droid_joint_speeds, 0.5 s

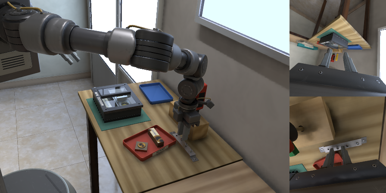R joints 96 67 -122 81 -65 7 -54, 461 -591 40, 0 0 -100, -35 -93 0, 23. L joints 68 43 -90 138 -31 -28 82, 381 27 149, 21 -80 -57, 97 26 0, 36. Torso joints 716. Base. Camera -219 -1026 658, 63 59 -50, 71 -70 6

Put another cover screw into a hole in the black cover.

[-0.07, -0.02, 0.00, -0.04, 0.07, 0.00, -0.01, 0.94, 0.00, 0.00, 0.00, 0.00, 0.00, 0.00, 0.00, 0.67, 0.000, 0.000, 0.000, 0.000]
